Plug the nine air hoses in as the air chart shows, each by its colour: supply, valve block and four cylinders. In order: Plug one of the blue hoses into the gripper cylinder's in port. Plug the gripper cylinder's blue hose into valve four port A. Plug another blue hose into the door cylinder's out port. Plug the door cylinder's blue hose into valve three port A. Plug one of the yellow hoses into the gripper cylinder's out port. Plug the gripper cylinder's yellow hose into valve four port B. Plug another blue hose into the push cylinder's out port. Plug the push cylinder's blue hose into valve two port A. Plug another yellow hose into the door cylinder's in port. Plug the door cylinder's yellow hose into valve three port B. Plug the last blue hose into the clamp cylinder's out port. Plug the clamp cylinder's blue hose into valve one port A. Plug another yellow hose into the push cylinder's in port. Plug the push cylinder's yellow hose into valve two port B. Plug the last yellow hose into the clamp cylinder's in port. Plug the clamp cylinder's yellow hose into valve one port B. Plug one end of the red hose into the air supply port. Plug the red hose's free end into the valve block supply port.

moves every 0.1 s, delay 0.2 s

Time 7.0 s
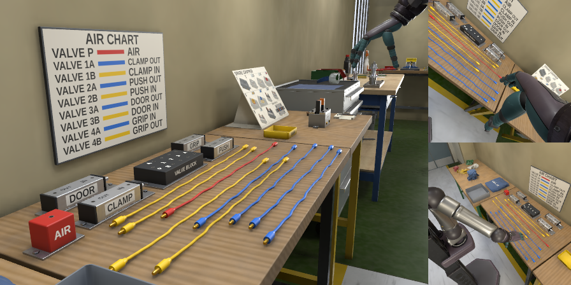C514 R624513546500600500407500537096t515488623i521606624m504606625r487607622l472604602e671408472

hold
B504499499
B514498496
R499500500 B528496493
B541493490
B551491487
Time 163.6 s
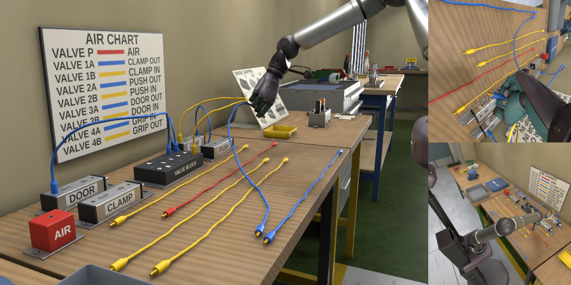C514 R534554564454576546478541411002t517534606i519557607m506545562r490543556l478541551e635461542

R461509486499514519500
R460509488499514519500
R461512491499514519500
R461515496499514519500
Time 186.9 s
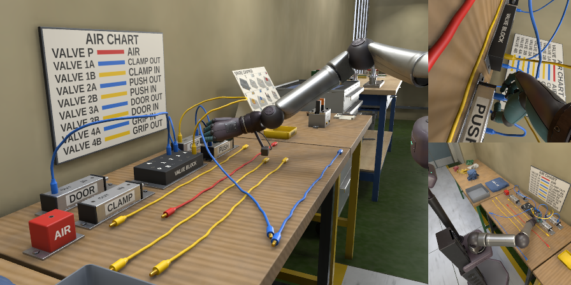C514 R495577565442545568421489439015t517526607i517568608m506543574r490540566l479539561e620506560

R519480482498501499500l501500499
R527467477494503498500
R531455475489505498500l500500499e518442487
R532449475485506497500e522436481
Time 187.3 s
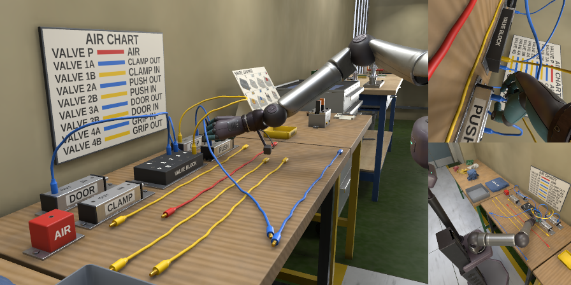C514 R499573560442546567421489440014t517527607i517568607m506543574r490540566l479539561e622497559

R531448472483507496500e522434474
R528451467482507496500
R525455459482508496500
R522460454482508496500
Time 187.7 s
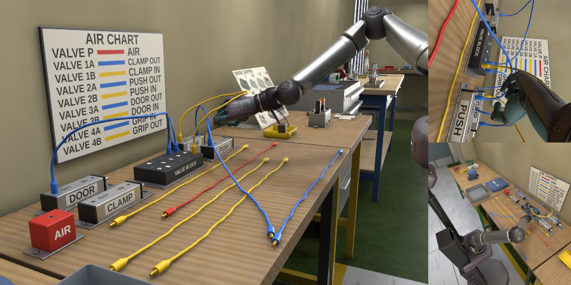C514 R508558553448557563417482447014t517527607i517568607m506543574r490540566l479539560e628480554

R519464449483507496500
R516467446483507496500
R509472444482507496500e499458445
R498479442482508496500e490467447
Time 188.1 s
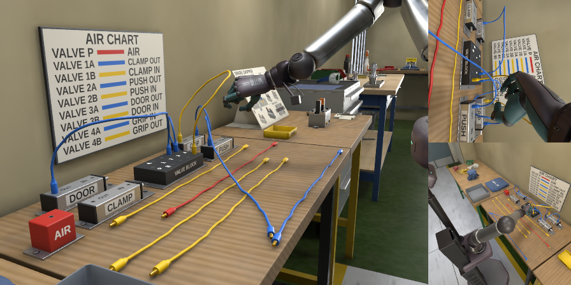C514 R516544537456572553412476460014t517527607i517568607m506543574r490540566l479539560e632458539

R487487441482508496500e480478453
R479494441482507496500e472488461
R480500442482507496500e471496471
R486508442482507496500e472502483
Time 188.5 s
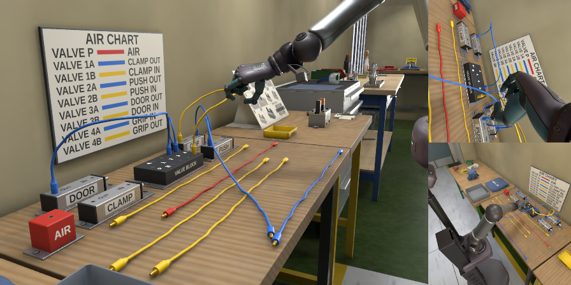C514 R517537516464584540407473473014t517527607i517568607m506543574r490540566l479539560e630446520

R497516443483508496500e475507494
R507523444483507496500
R514528446482507496500
R517530448482507496500
